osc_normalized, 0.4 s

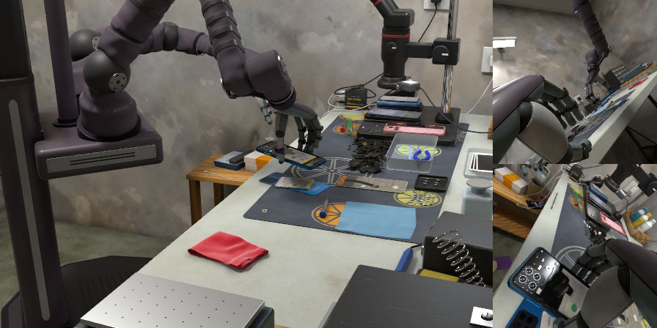R 444 -452 63, 0 0 -100, 86 51 0, 71, tips 14 0 140, 21 86 140, 4 87 141, -12 85 135, -27 84 120. L 536 -98 56, -11 -81 -57, 7 57 -82, 30, tips 15 -20 139, 21 -65 141, 4 -65 141, -13 -65 136, -27 -68 121. Camera -153 -1778 564, 32 88 -34, 94 -35 -3

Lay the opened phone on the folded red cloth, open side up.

[-0.376, -0.432, 0.004, 0.000, 0.000, 0.000, 0.02, 0.008, 0.001, 0.004, 0.000, 0.000, 0.000, 0.000, 0.000, 0.000, 0.000, 0.000, 0.000, 0.000, 0.000, 0.000, 0.000, 0.000, 0.000, 0.000, 0.000, 0.000, 0.47, 0.000, 0.000, 0.000, 0.000, 0.000, 0.000, 0.000, 0.000, 0.000, 0.000, 0.000, 0.000, 0.000, 0.000, 0.000]
